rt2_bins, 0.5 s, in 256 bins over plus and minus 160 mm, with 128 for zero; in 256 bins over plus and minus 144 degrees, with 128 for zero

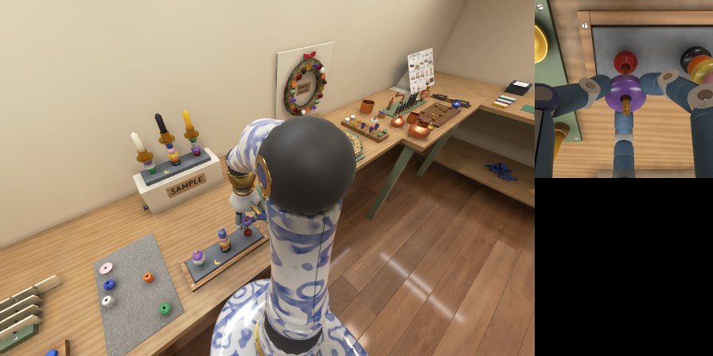R 368 -86 106, 0 0 -100, 50 87 0, 28, tips 0 -20 145, 20 12 145, -19 11 146. Base. Camera 6 102 682, 58 -43 -69, -60 -80 0

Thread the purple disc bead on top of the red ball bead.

0 128 128 93 128 128 128 232 128 128 128 127 128 129 128 128 128 128 128 128
